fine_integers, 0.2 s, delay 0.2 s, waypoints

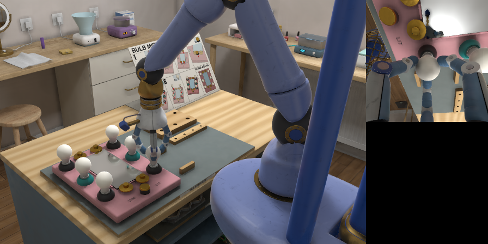R 402 130 107, -1 0 -100, 80 -60 0, 39, tips 0 -25 146, 23 15 146, -25 15 146. Base. Camera -315 753 696, 61 -64 -46, -72 -69 1
40209,12964,10657,-28112,-13967,80,3852,0,-2540,14589,2279,1511,14616,-2501,1475,14595,0,0,0

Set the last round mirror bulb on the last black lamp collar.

40277,13041,10467,-31439,94,78,2432,0,-1807,14331,1179,795,14215,-1401,953,14291,3,-10,-8
